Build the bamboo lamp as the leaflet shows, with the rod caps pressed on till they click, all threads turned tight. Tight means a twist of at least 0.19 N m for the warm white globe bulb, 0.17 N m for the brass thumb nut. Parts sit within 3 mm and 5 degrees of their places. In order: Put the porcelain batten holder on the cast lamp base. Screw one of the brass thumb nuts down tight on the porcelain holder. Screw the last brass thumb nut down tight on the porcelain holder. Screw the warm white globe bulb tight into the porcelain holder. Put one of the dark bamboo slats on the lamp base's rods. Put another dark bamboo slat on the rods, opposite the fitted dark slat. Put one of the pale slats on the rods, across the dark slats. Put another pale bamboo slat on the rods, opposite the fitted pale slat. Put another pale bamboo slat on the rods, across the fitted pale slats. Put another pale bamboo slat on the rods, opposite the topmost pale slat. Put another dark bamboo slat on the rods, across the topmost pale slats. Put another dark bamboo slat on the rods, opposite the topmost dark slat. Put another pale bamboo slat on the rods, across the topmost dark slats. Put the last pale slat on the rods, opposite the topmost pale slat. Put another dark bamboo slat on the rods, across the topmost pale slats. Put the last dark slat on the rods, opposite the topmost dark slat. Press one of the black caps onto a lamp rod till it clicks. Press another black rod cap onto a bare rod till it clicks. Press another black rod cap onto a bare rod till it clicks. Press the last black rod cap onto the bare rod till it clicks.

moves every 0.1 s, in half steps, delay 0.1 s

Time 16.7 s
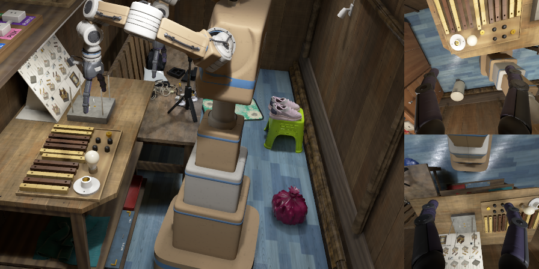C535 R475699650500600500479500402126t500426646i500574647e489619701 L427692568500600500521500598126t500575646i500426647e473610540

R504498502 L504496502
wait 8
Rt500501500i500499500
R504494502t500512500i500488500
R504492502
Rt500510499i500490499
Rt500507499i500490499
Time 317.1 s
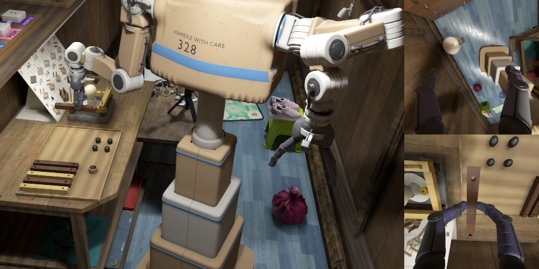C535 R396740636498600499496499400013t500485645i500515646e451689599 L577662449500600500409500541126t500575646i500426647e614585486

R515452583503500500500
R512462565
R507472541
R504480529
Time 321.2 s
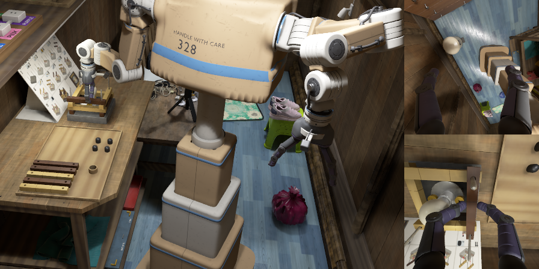C535 R399748661498600500495500400019t500482645i500518646e448687615 L577662449500600500409500540126t500575646i500426647e614585486

R492482440t500510497i500485495
R488498408t500499501i500502501
R485510388499498498500i500506503
R485520378i500508503
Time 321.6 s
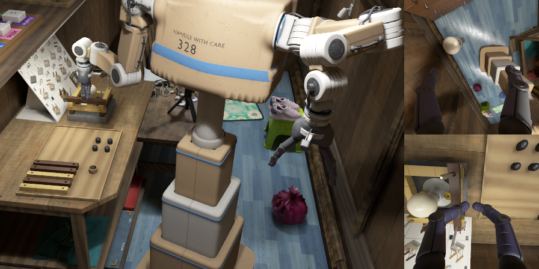C535 R397744649498600500495500400005t500487644i500509644e449688607 L577662449500600500409500541126t500575646i500426647e614585486

R485524378497498500500
R483526380
R482526381498498501500
R482528378498496501500
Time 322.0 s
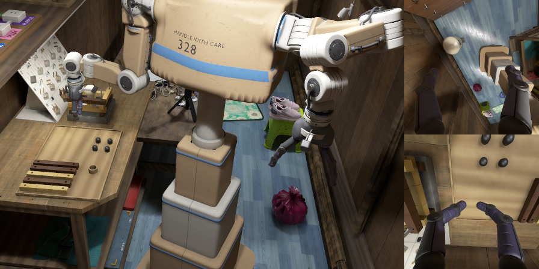C535 R394749620499600500497500400019t500482646i500517647e458689602 L577662449500600500409500540126t500575646i500426647e614585486

R484528377497496500500
R484528377
R484526381497498500500
R485524396
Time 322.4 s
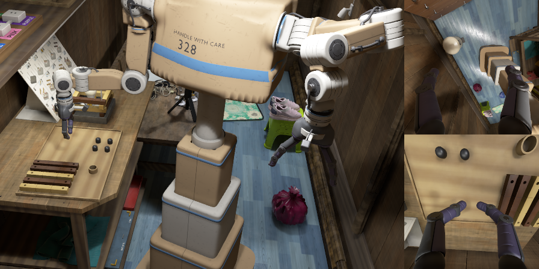C535 R390755593500600500499500400019t500482646i500517647e455689604 L577662449500600500409500540126t500575646i500426647e614585486

R486518414
R490512441
R495508462
R498504480
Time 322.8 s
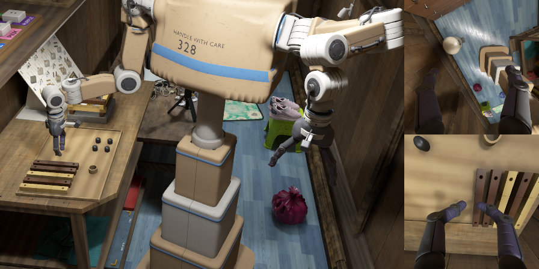C535 R388759578500600500500500400019t500482646i500517647e450689602 L577662449500600500409500541126t500575646i500426647e614585486

R499500491
R498498497500498500500
R500498500
hold
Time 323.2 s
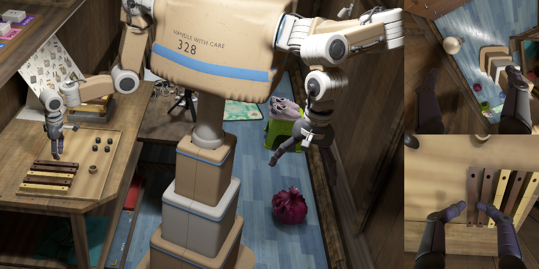C535 R387760574500600500500500400019t500482646i500517647e448688601 L577662449500600500409500540126t500575646i500426647e614585486

hold
hold
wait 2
R500516503500504500500
R500532503500506500500
